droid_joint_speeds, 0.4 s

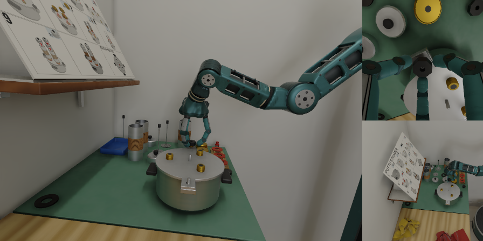R joints -1 37 71 -35 -88 -123, 605 -49 127, -1 0 -100, -49 87 0, 37, tips 0 -27 152, 23 13 152, -22 13 152. Torso joints 726. Base. Camera 632 569 341, 2 -97 -22, -100 -4 7

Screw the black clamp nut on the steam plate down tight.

[0.18, -0.21, 0.38, 0.93, 0.46, -1.56, 0.82, 0.000, 0.015, 0.000, -0.015, -0.006, 0.000, 0.013, -0.008, 0.000, 0.000, 0.000, 0.000, 0.000]
